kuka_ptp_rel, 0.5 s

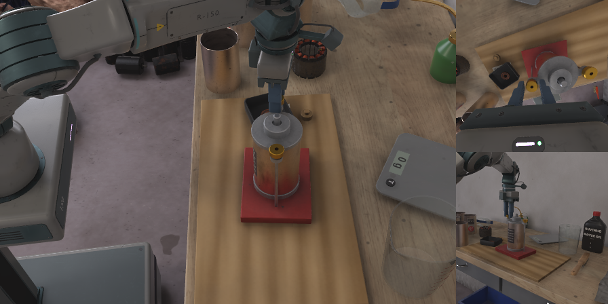R joints 45 45 69 81 -42 82 -139, 614 -56 196, 0 0 -100, -30 -95 0, 31. Torso joints 531. Camera 502 -737 868, 2 65 -76, 99 -10 -6

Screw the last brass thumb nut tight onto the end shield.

PTP_REL {A1 -3.35, A2 -4.70, A3 -9.00, A4 -0.05, A5 6.97, A6 -3.43, A7 39.06}
GRIP(18.4)
